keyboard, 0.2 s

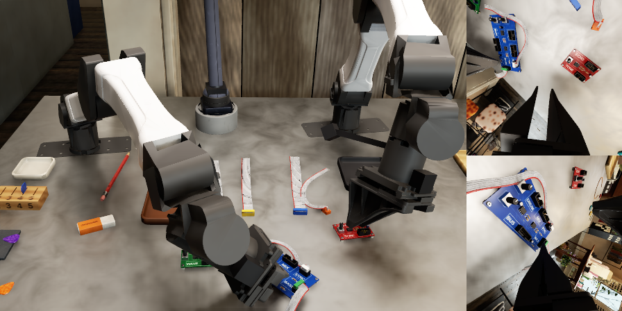R 72 515 529, 77 64 5, 58 -73 35, 0. L 192 479 603, -22 94 -26, 81 32 49, 22. Camera 550, 0 52 86, 100 0 0

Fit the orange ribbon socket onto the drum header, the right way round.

L> q1 j1
